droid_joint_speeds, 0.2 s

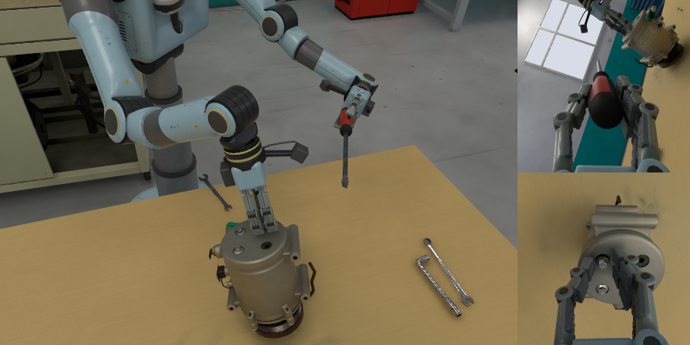R joints 46 27 76 23 -104 142, 612 -455 234, 29 -3 -96, 49 -86 17, 23. L joints 55 -9 21 97 -78 -4, 639 -83 253, 11 -98 14, -22 -17 -96, 30. Torso joints 461. Camera 851 -938 824, -35 67 -65, 88 47 1

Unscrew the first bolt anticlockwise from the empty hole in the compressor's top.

[0.00, -0.01, 0.01, 0.00, -0.01, 0.01, 0.94, 0.00, 0.00, -0.01, 0.00, 0.00, 0.00, 0.99, 0.000]
